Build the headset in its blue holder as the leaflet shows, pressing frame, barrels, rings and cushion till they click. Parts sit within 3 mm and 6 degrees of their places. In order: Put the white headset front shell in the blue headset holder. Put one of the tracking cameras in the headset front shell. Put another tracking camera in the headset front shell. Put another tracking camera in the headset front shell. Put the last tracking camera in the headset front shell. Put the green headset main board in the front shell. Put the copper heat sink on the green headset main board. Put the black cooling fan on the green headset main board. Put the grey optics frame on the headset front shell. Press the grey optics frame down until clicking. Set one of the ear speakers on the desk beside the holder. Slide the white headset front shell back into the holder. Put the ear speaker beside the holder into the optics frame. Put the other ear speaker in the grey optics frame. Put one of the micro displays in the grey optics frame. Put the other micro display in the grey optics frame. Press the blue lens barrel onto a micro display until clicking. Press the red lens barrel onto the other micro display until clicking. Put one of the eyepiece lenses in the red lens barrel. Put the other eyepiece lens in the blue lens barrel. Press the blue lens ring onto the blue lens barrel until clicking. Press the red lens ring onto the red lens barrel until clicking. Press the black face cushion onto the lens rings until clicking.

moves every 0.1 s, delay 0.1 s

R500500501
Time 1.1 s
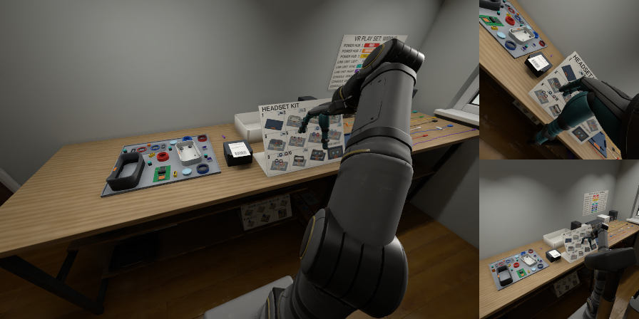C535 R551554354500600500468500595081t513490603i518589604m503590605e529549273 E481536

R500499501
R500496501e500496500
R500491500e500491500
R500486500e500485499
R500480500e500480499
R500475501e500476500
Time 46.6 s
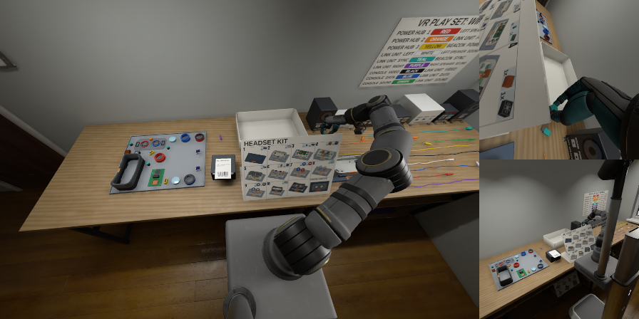C554 R597637384500600501421499561004t513527604i513550606m505538553e584583302 E495555

B495482500
R502499500500500500500 B492469501
B490458501
R502500500 B487449501
B485442501
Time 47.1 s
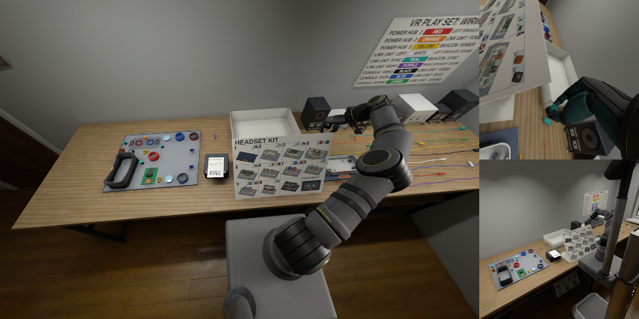C554 R597637384500600501421500561004t513527604i513550606m505538553e584583302 E495555

B485439501
B485439501
B485442501
B487447501
B489456501
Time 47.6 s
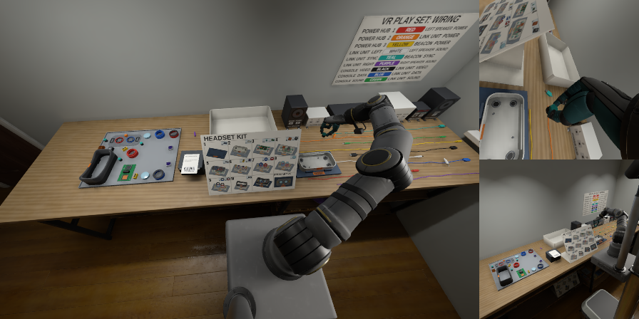C554 R597637384500600501421499561004t513527604i513550606m505538553e583583302 E495555

B492467501
B495479501
hold
hold
hold
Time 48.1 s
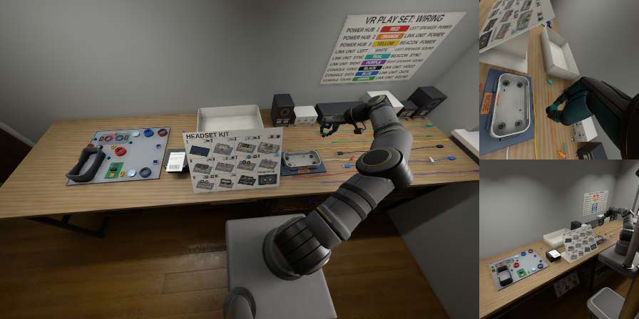C554 R596637384500600501421499561004t513527604i513550606m505538553e582582302 E495555

hold
R501503500
R500519500
R501539501
R502555501
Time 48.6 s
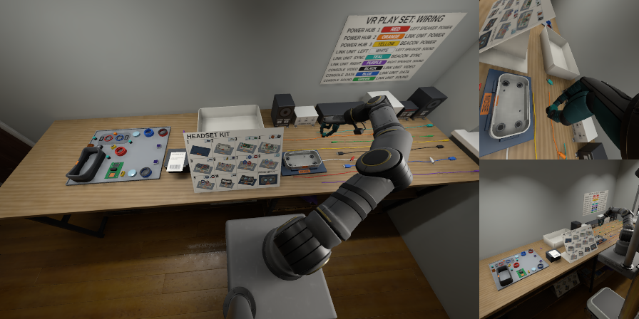C554 R597638384500600501421499561004t513527604i513550606m505538553e584583302 E495555

R502562501
R502565501
R501564501
R501555500
R501543500
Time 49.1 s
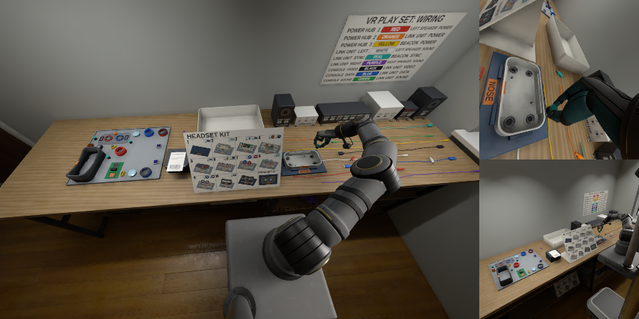C554 R598661385499600501421499561004t513527604i513550606m505538553e586593304 E495555

R500528500
R500517500
R500509500
hold
hold
